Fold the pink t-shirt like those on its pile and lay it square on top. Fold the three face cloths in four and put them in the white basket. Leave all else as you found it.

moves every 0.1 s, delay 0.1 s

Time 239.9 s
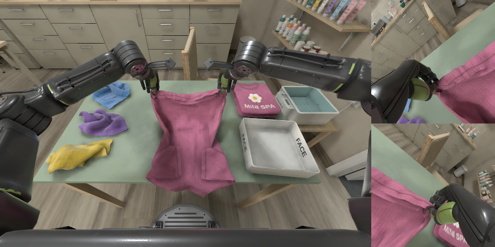C551 R534595364501600500498500600000t518546621i523561626m503558626r487553621l472555610e599543294 L465595365500600499498499400000t518452621i523440626m504446624r488448622l472446609e400562300 E500552

R499518521501502501500 L499518521502500500500
R500519520502502500500e487508509 L499519520
R500519520503501500500 L499519520503500500500
R499520519503500500500 L499520519503500500500
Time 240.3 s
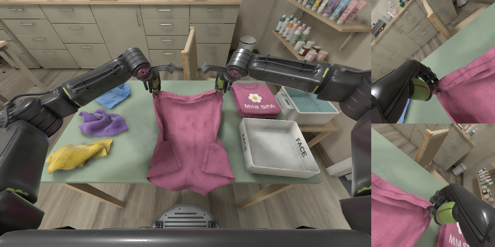C551 R534604373500600501502499600000t518546621i523561626m503558626r487553621l472555610e593547299 L464603375500600500498500400000t518452621i523440626m504446624r488448622l472446609e404566302 E500552

R500521517503500500500 L500521517503500499500e509507503
R499517513503500500500 L500517514503500500500
R500512509 L499512510
R500506504 L500506504
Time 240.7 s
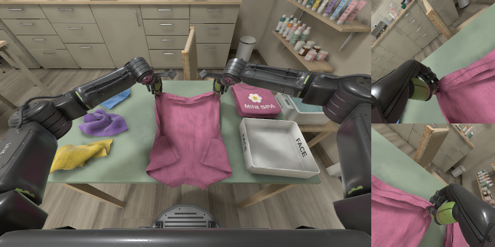C551 R534613382500600505502495600000t518546621i523561626m503558626r487553621l472555610e589552301 L464613383500600504498504400000t518452621i523440626m504446624r488448622l472446609e407569303 E500552

hold
R500498499
hold
hold
hold
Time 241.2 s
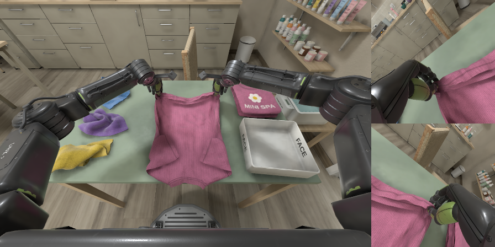C551 R534614383500600505502495600000t518546621i523561626m503558626r487553621l472555610e588553302 L464614384500600505498505400000t518452621i523440626m504446624r488448622l472446609e408570303 E500552

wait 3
R502504500 L499504500
R504509502499500500500 L498510502499500499500
R504512503497500500500 L498512503498500499500
R503512503 L498511503498499500500
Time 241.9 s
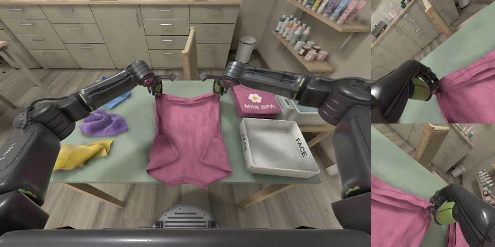C551 R535617383500600504502496600000t518546621i523561626m503558626r487553621l472555610e588555302 L464617385500600504498504400000t518452621i523440626m504446624r488448622l472446609e409571303 E500552

R503511502498500500500 L498512502498500500500
R504510501498500500500 L498511502498500500500
R502505501 L499506501
R501501500
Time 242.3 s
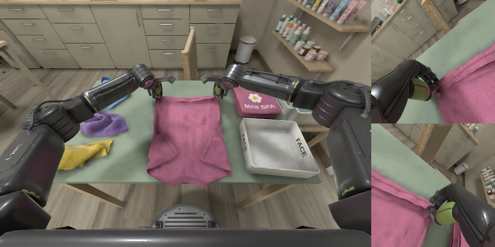C551 R536622384500600500502500600000t518546621i523561626m503558626r487553621l472555610e586557302 L463622386500600501498501400000t518452621i523440626m504446624r488448622l472446609e411573303 E500552

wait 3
Rt501521489i497481493m501490495 Lt501480490i497519493m500507497
Rt499510495i497487495m501494497r500503500l500503500 Lt500491496i497512496m500502499r500496500l500497500
Rt498494502i498496499m501500499r500507500l500506500 Lt498507501i498503498m500496500r500492500l500493500
Rt497487503i499500499m500503499r500509500l501506499 Lt498515503i499499499m500493500r500493499l500493500
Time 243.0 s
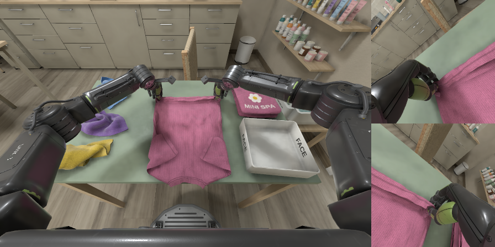C551 R537623385500600500502500600000t518546621i522561626m504558626r487553621l472555610e586558302 L463623386500600500498500400000t517453621i522440626m504446625r488448622l472446609e411573303 E500552

Rt497485504m500504500l500506500 Lt498516504m500493501r500493500l500493500
Rt498487502i500502500l500505500 Lt499513503i500497501
Rt499495501 Lt499504501l501497500
Rt500500499
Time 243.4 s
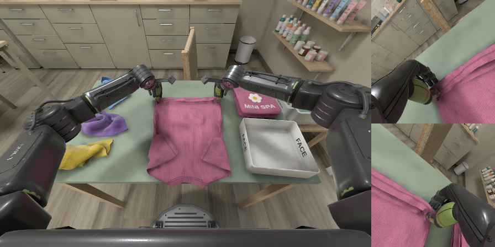C551 R537623385500600500502500600014t515532625i521561625m504562625r487562621l473563609e586558302 L463623386500600500498500400015t515468625i521439625m504438625r488439622l472437609e411573303 E500552

Rt500497500i500506500m500505500r500506500l500506500 Lt500504500i500494500m500495500r500494500l500494500
Ll500494500
Rt500496500
Rm500502500
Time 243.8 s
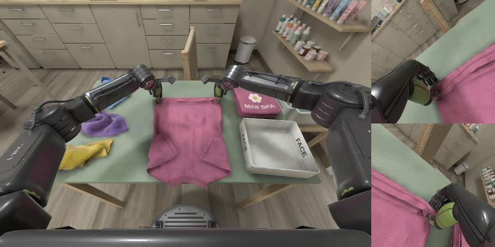C551 R537623385500600500502500600022t515528624i521566625m504565625r487566621l473568609e586558302 L463623386500600500498500400023t515472625i521434626m504434625r488434622l472432609e411573303 E500552

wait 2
Rt500497500i500502500m500503500r500502500l500503500 Lt500503500i500498500m500497500r500497500l500497500
hold
Ri500502500
hold
